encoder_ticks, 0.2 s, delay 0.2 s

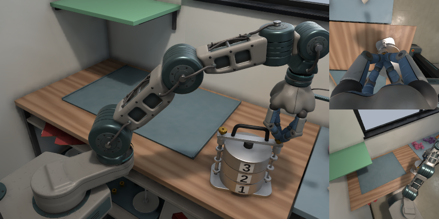R joints 26 32 35 46 1 98 164, 454 -462 204, 0 0 -100, -74 68 0, 0, tips 0 -8 155, 12 0 157, 0 8 155, -12 0 157. Torso joints 528. Base. Camera -223 -524 667, 70 46 -55, 56 -83 2
2340,2414,2451,2574,2060,3165,3910,0,0,-8,155,12,0,157,0,8,155,-12,0,157,528,0,0,2048

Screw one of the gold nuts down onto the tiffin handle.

2344,2409,2455,2564,2046,3174,3936,0,0,-1,150,-5,0,147,0,-5,147,6,0,147,528,0,0,2048
